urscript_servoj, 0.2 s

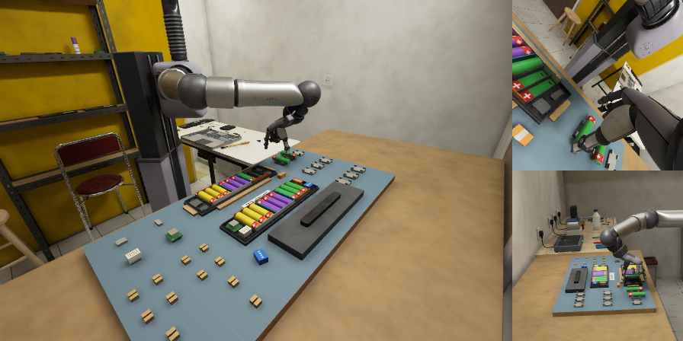R joints 92 63 83 79 -57 -106 -121, 428 -290 78, 0 0 -100, -78 63 0, 54, tips 13 -6 104, 13 84 105, 5 36 62, -8 34 55. Torso joints 754. Base. Camera 420 -1004 350, -8 90 -44, 100 7 -4
servoj([1.6028, 1.0948, 1.4541, 1.3840, -1.0010, -1.8491, -2.1150])
rq_move(85)
set_thumb([0.013, -0.006, 0.104])
set_index([0.013, 0.084, 0.105])
set_middle([0.005, 0.036, 0.062])
set_ring([-0.008, 0.034, 0.055])
set_torso([0.754])
set_base([0.000, 0.000, 0.0000])

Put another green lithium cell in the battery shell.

servoj([1.5746, 0.9076, 1.4689, 1.2558, -0.9794, -1.8056, -2.0691])
rq_move(84)
